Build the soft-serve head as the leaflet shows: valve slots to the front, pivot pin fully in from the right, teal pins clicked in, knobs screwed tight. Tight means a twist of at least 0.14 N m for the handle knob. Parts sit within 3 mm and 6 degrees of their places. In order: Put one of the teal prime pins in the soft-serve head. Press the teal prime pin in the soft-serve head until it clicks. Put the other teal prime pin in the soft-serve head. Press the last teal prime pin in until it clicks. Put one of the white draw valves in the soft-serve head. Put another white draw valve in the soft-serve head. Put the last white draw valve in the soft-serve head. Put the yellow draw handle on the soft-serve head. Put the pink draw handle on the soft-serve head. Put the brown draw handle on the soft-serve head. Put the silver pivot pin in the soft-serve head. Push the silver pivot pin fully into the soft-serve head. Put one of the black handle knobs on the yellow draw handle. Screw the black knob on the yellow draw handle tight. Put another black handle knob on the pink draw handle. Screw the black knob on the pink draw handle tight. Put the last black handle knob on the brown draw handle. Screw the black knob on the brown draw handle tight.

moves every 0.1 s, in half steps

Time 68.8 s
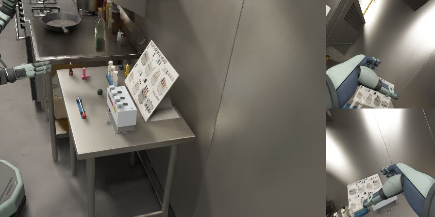C534 R385687595544515589586465463080t513490603i518589604m503590605r489590602e293695512 L381644711569500428428515432080t513510603i518411604m503411605r489410602e293695757

R497498499 L497498499
R497494499 L497494499
R497484499e503484501 L497482499e500484500
R497468499e503468501 L497468499e500468500
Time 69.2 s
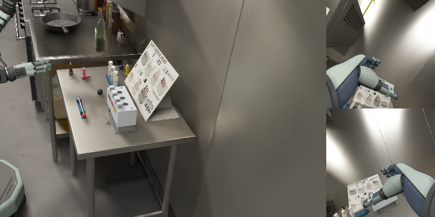C534 R386684595544515589586465463080t513490603i518589604m503590605r489590602e293694512 L381642711569500428428515432080t513510603i518411604m503411605r489410602e293694757

R497454499e501456502 L496454497e502456499
R497448499e501454502 L496448500e504452498
R497450499e501454502 L496448500e502452499
R497454499e501454502 L497454499e502454499
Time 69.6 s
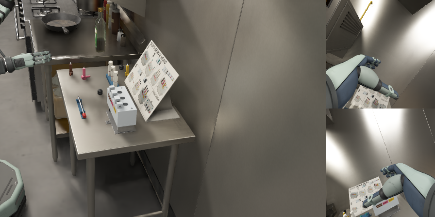C534 R385675595544515589586465463080t513490603i518589604m503590605r489590602e293684512 L381632711569500428428515432080t513510603i518411604m503411605r489410602e294684757

R497456499e501456502 L497458499e500458500
R497458499e503458501 L497458499e500458500
R497456499e503458501 L497456499e500458500
R497458499e503458501 L497458499e502460499
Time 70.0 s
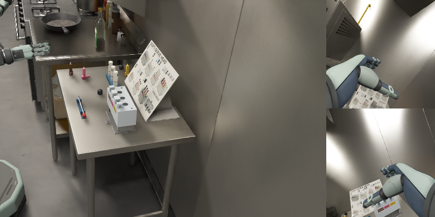C534 R385665595544515589586465463080t513490603i518589604m503590605r489590602e293675512 L381622711569500428428515432080t513510603i518411604m503411605r489410602e294675757

R497460499e503460501 L497460499e500462500
R497470499e502464499 L497470499e499468503
R497484499e502478499 L497484499e497482504
hold
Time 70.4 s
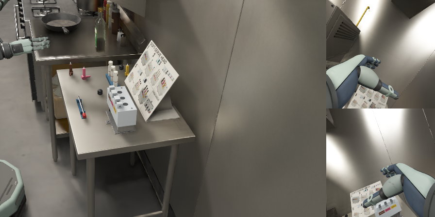C534 R385660595544515589586465463080t513490603i518589604m503590605r489590602e293668512 L381617711569500428428515432080t513510603i518411604m503411605r489410602e293668757

hold
hold
hold
hold
B503499501
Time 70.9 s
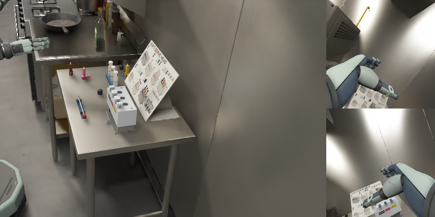C534 R385660595544515589586465463080t513490603i518589604m503590605r489590602e293668512 L381617711569500428428515432080t513510603i518411604m503411605r489410602e293668757

B510498502
L499498498 B518496503
B527494504
B535493506
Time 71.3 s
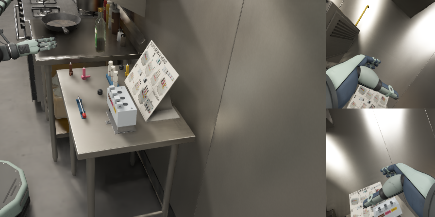C534 R394659594543515589587465464080t513490603i518589604m503590605r489590602e301668511 L388617711570500428429515431080t513510603i518411604m503411605r489410602e299668755

B541492508
B547490509
B552489509
B555488509
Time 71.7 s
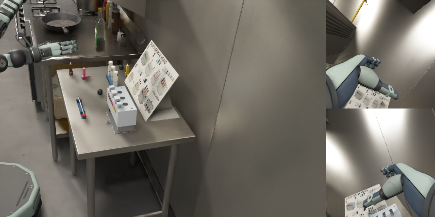C534 R416660592541515590588465467080t513490603i518589604m503590605r489590602e323668507 L407617708572500430431515429080t513510603i518411604m503411605r489410602e316668752

R499500498 B558488510
B560488511
B560488511
B558488510
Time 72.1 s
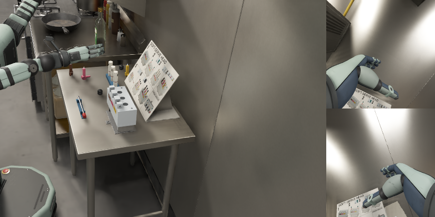C534 R443660591538515591589465469080t513490603i518589604m503590605r489590602e352668503 L430618707574500433433514427080t513510603i518411604m503411605r489410602e337668747

B556488510
B553489510
B548490509
B542491507
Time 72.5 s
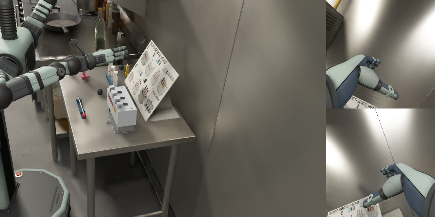C534 R466660590535515592589465472080t513490603i518589604m503590605r489590602e378668499 L450617706576500435435515425080t513510603i518411604m503411605r489410602e356668744

B536493506
B529494505
B521496504
B512497502
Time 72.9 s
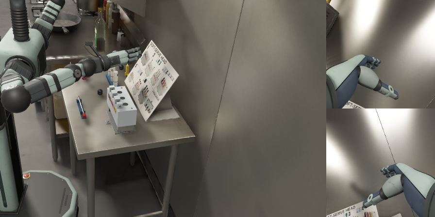C534 R477660590534515593590465473080t513490603i518589604m503590605r489590602e393668498 L460618706576500436436514424080t513510603i518411604m503411605r489410602e367668742

hold
hold
hold
hold
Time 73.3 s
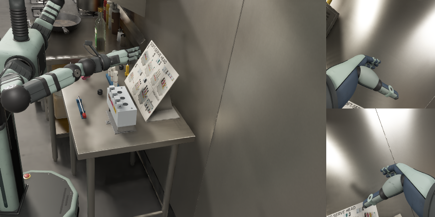C534 R476659590534515593590465473080t513490603i518589604m503590605r489590602e394668498 L459617705576500436436515424080t513510603i518411604m503411605r489410602e368668742

hold
hold
hold
L495498498
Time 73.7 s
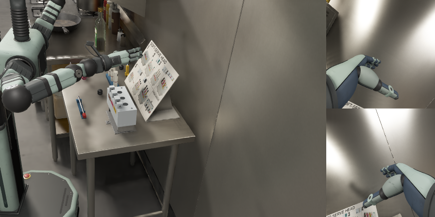C534 R478660590534515593590465473080t513490603i518589604m503590605r489590602e394668498 L460617706576500436436515424080t513510603i518411604m503411605r489410602e368668742

hold
hold
hold
Lm500502500
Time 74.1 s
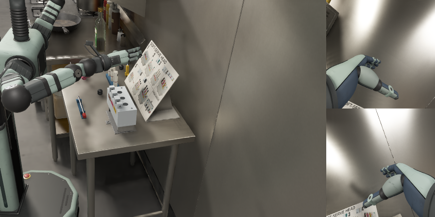C534 R477660590534515593590465473080t513490603i518589604m503590605r489590602e394668498 L460617706576500436436515424080t513510603i518411604m503411605r489410602e368668742

Li498500500m500517498r500511501
Li496500500m500540486r500539494
Li496500500m501548466r501552474
Li497500500m502535461r502543458
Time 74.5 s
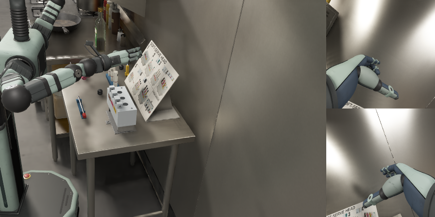C534 R477660590534515593590465473080t513490603i518589604m503590605r489590602e394668498 L460617706576500436436515424068t513510603i514411604m504448592r490446597e368668742

Lm502515470r502521460
hold
hold
R491508487491498496500 L501516497507500501500t500499500r500500497
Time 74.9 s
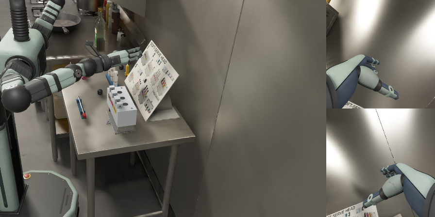C534 R477660590534516593590465473080t513490603i518589604m503590605r489590602e394668498 L460618705576501436436515424060t513510603i513411604m505463563r492467557e368668742

R480516472481496490500 L503538494519502501500t500496501i500503501
R470526455470494482500 L507562492529504502500t500493501i500507501
R462534443460492476500 L509580488539504504500t500491501i500510501
R458542436453492473500 L514592488543504504500t500489500i500511500
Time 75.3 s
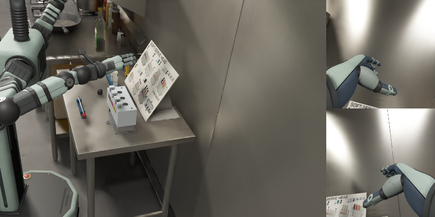C534 R471667580533534588584447488080t513490603i518589604m503590605r489590602e386678493 L462633704575518436434530431048t513502605i513420605m505463562r492467556e366674743

R456544433452490471500 L516598487546506504500t500489500i500510500
R456544433452488474500 L516600487546506504500t500489500i500510500
R457544435450486475500 L514600488546506504500t500494500
R457544435451482477500 L514600488546508504500t500494500i500506500
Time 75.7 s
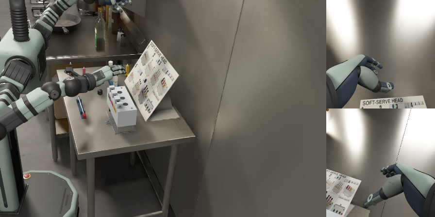C534 R463677565535556575572432517080t513490603i518589604m503590605r489590602e375695491 L466655701571541443430549448031t513491604i513431605m505463562r492467556e364682744

R457542435452478479500 L516600487545510507500t500496500i500505500
R457542435451478481500 L516600487543512508500t501481497i501518497m500500498r500500498
R455544435451478481500 L516598487543516508500t499500500i499500500m499500500r500500499
R456544437449476482500 L516598487542518509500t499502500
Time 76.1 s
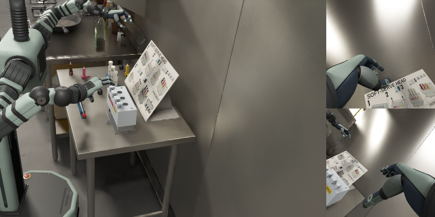C534 R454688550535574557556435551080t513490603i518589604m503590605r489590602e369703491 L470677699563562453423557473018t513482604i513440605m505463562r492467555e363686745

R456544437450474484500 L516600487541518512500t499508501m500500501r500500501
R458544436450472488500 L516600487541518512500
R458544436451472490500 L517600486542518511500
R460542440452472492500 L516600484542520509500
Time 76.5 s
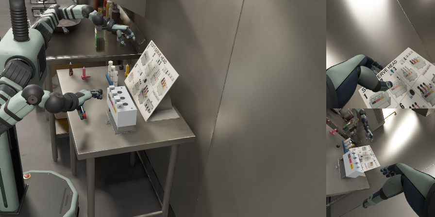C534 R445698536533588535537454580080t513490603i518589604m503590605r489590602e368700491 L473700696551580467416554501027t512488604i512433605m505463562r492467556e366685745

R463540445455474493500e503462494 L514602483540520510500
R471532456463478495500e502462495 L512602480539520513500
R479522470474486498500e493468499 L505600477538522516500
R490510485486494499500 L497600474537524518500
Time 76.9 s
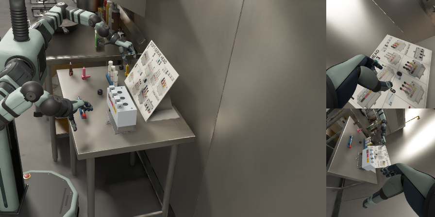C534 R440704527533593519525473593080t513490603i518589604m503590605r489590602e367694490 L475722692538591485413541529027t512488604i512433605m505463562r492467556e375681743

L487598475536524519500
L470594482534526520500e540498490
L458590489532526521500e530504493
L450586493530524522500e526500493
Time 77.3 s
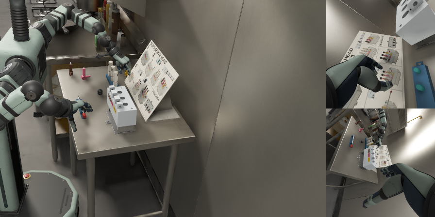C534 R440704527533593518524474593080t513490603i518589604m503590605r489590602e366693490 L468743689522598503417517552027t512488604i512433605m505463562r492467556e383680741

L451578495528522521500e530492488
L461558496520518516500e525496491
L473538497515512510500
L484520500507506505500
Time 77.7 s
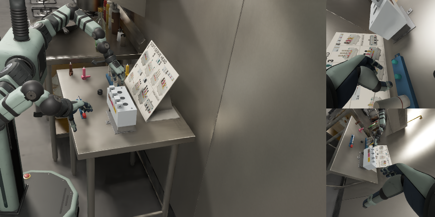C534 R440704527533593518524474593080t513490603i518589604m503590605r489590602e367693490 L461754688512598515422500563027t512488604i512433605m505463562r492467556e388679739

hold
L498498501500500500500
L498498501
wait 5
R496498502
L496498502
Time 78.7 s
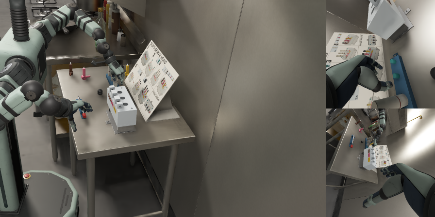C534 R440704527533593518524474593080t513490603i518589604m503590605r489590602e366693490 L461755688512598515423500563027t512488604i512433605m505463562r492467556e388679739

R496498500
R496498500
hold
L498502501t500497500i500502500
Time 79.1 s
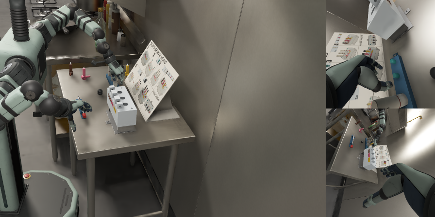C534 R440704527533593518524474593080t513490603i518589604m503590605r489590602e366693490 L461754688512598515423500563027t512488604i512433605m505463562r492467556e388679739

L498514501t500494500i500505500
L499530503
L501540502502502499500t500495500i500505500
L501542502t500496500i500505500
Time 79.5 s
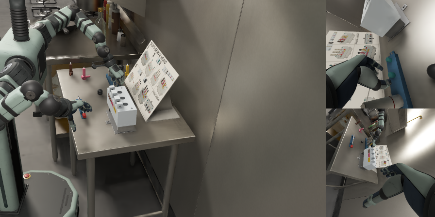C534 R440704527533593518524474593080t513490603i518589604m503590605r489590602e366693490 L461761689512598516423500564018t512482604i512438605m505463562r492467556e390681739

L498538501t500496500i500505500
L498530501t500496500i500505500
L498516501t500496500i500505500
Lt500496500i500505500
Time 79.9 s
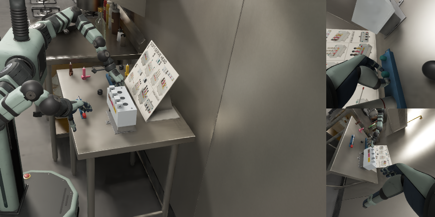C534 R440704527533593518524474593080t513490603i518589604m503590605r489590602e366693490 L461767689512598516423500564011t512478605i513444605m505463562r492467556e392683738

Lt500496500i500505500
Lt500496500i500505500
Lt500495500i501505500
L498500501t500495500i501506500
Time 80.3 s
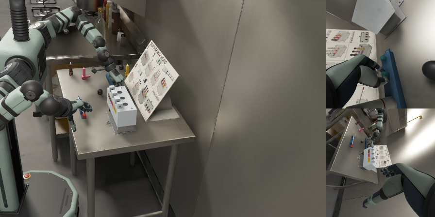C534 R440704527533593518524474593080t513490603i518589604m503590605r489590602e366693490 L461766689513598516423500564005t512474605i513449606m505463562r492467556e392683738

Lt501496499i501505499
Lt501490496i501511496m500500498r500500498
Lt502484494i503516493m500500497
Lt502483494i503516493r500500497
L498496501t502482494i503517493m500500497
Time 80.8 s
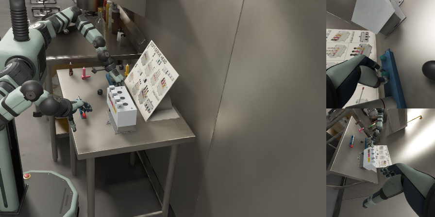C534 R440704527533593518524474593080t513490603i518589604m503590605r489590602e366693490 L461767689513598516423500564004t513473604i514450605m505463560r492467554e392683738

L497478499m500500497r500500498
L501460493r500500498
L516444471500506500500m500500497r500500498
L532436450500512500500
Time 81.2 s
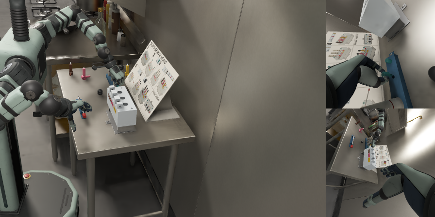C534 R440704527533593518524474593080t513490603i518589604m503590605r489590602e366693490 L462761688513598515423500564004t513473604i513451605m505463557r492466551e393680738

L544432435500514500500m500500498r500500498
L546430429498514501500m500500498r500499498
L544430426498514501500
L542430427500514500500e552462449
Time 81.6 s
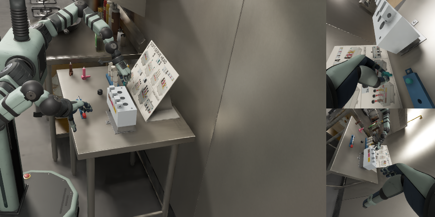C534 R440704527533593518524474593080t513490603i518589604m503590605r489590602e366693490 L472745671514598513431500573004t513473604i513451605m506463554r492466549e404670729

L545430428500514500500m500499498r500499498
L545432428500514500500
L545432428500516500500
L544436426500516500500
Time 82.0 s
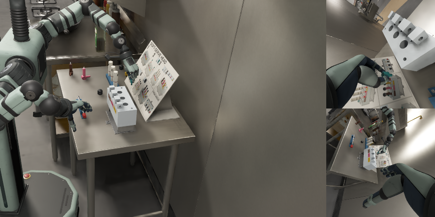C534 R440704527533593518524474593080t513490603i518589604m503590605r489590602e366693490 L483730656515598512440500580004t513473604i513451605m506462553r491465547e414662716

L541448416500514500500
L539464408499514498500
L532482400499516498500e545502416
L527494399499516498500e543510412
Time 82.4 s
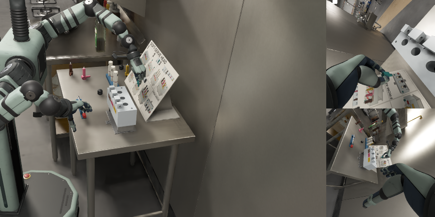C534 R440704526533593518524474593080t513490603i518589604m503590605r489590602e366693490 L492722636516598510449500586004t513473604i513451605m506462552r491465547e423658699

L516502396498516501500e538512411
L502504396500514500500e528510414
L478508405499514498500
L456510419499514498500
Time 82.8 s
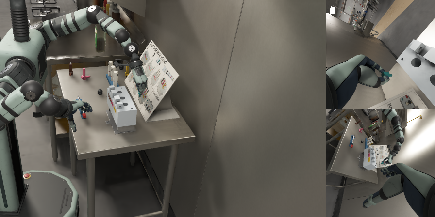C534 R440705526533593518524474593080t513490603i518589604m503590605r489590602e366693490 L494723616517598509458499591004t513473604i513451605m506462552r491465547e429660682

L453510444499510498500
L465506465499508498500
L481502483
L493500495
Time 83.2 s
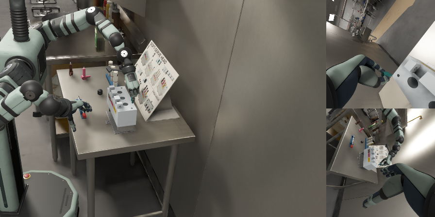C534 R440704527533593518524474593080t513490603i518589604m503590605r489590602e366693490 L486725604518598507465500594004t513473604i513451605m506462552r491465547e430659678

hold
hold
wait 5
L497498504
hold
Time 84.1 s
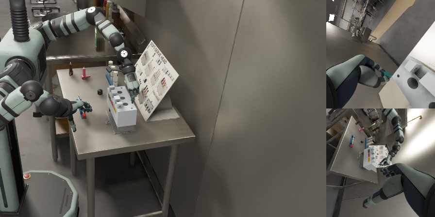C534 R440704526533593518524474593080t513490603i518589604m503590605r489590602e366693490 L486725604518598507465500594004t513473604i513451605m506462552r491465547e430659678

hold
hold
L497512504
L496524505502500499500
L496530505
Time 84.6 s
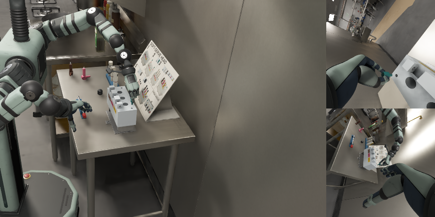C534 R440704526533593518524474593080t513490603i518589604m503590605r489590602e366693490 L486728604518598507465500594004t513473604i513451605m506462552r491465547e430661679

L495526503502500499500
L495524503502500499500
L496520502
L496518502
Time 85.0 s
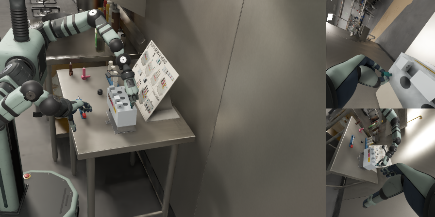C534 R440704526533593518524474593080t513490603i518589604m503590605r489590602e366693490 L485733605519598508465499594004t513473604i513450605m506462552r491465547e431663678

L496518502
L497514504
hold
R499498503 L497506504
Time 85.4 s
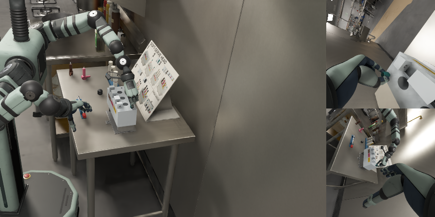C534 R440704526533593518524474593080t513490603i518589604m503590605r489590602e366693490 L485735604519598508465499594004t512473604i513450605m506462552r491465547e432664678

hold
Lt502487496i502512496r500499500
L497504504t501495499i501504499
Lt500501500i500499500r500501500
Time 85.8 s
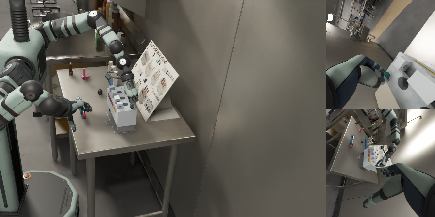C534 R440704527533593518524474593080t513490603i518589604m503590605r489590602e366693490 L485735604519598508465499594004t512473604i513450605m506462552r491464547e432664678

Lr500501500
Lt500501500
L497500504t500501500i500500499
L496496502t500503500i499498500
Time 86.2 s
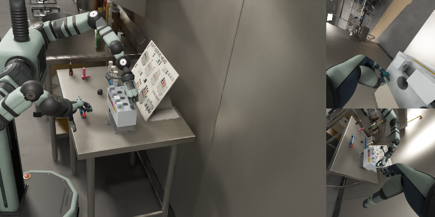C534 R440704526533593518524474593080t513490603i518589604m503590605r489590602e366693490 L485736604519598508465499594007t512475605i513448605m506462552r492465547e432664678

L496486502t500507500i499493500m500501502r500500502
L496478502t500505500i499492500m500501504r500501505
L497470504i500495500m500501507e496492502
L496470502m500500504r500501505
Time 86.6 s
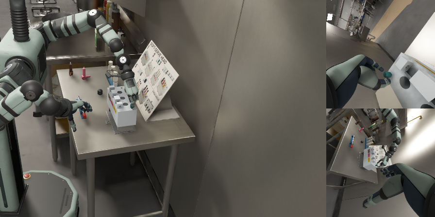C534 R440704527533593518524474593080t513490603i518589604m503590605r489590602e366693490 L485732605519598508465499594015t512480605i512441605m506463556r492466551e431662678

L496480502t501500500m500500503r500500504
Lm500500502
Lr500500502
L499498503m500500502
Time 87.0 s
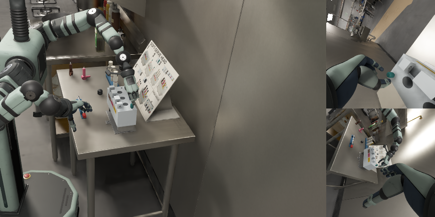C534 R440704527533593518524474593080t513490603i518589604m503590605r489590602e366693490 L485730605519598508465499594016t513480604i513441605m506463560r492466555e430661679

Lt500498500i500502500m500500503
Lt500495500i500505500
Lt500495500i500505500
Lt500495500i500505500
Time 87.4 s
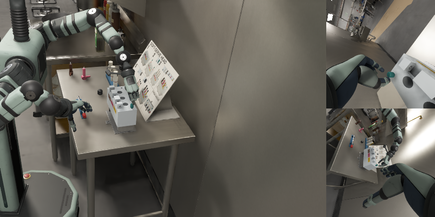C534 R440704527533593518524474593080t513490603i518589604m503590605r489590602e366693490 L485730605519598508465499594010t513477605i513444605m506463562r492466555e430661679

Lt500496500i501505500
Lt500496500i501505500
Lt500496500i501505500
Lt500496500i500505500
